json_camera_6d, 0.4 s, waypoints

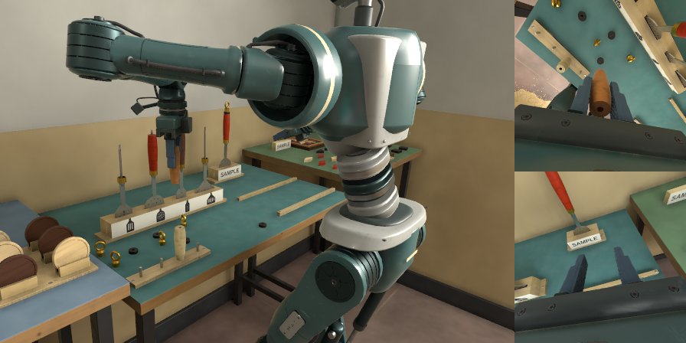R 89 -129 1420, -62 26 74, 72 -17 67, 42. L -210 -26 970, -4 95 31, 11 -30 95, 26. Base. Camera 502, 4 -95 -30
{"right": {"position": [0.089, -0.129, 1.420], "rotation": [-0.301, -0.950, 0.083, 0.724, -0.171, 0.668], "gripper": 0.042}, "left": {"position": [-0.210, -0.026, 0.970], "rotation": [-0.993, -0.072, 0.096, 0.114, -0.303, 0.946], "gripper": 0.026}, "base": [0.000, 0.000, 0.000]}

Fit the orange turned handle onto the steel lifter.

{"right": {"position": [0.089, -0.129, 1.420], "rotation": [-0.301, -0.950, 0.083, 0.724, -0.171, 0.668], "gripper": 0.042}, "left": {"position": [-0.176, -0.125, 1.079], "rotation": [-0.958, -0.117, 0.263, 0.287, -0.315, 0.905], "gripper": 0.000}, "base": [0.000, 0.000, 0.000]}
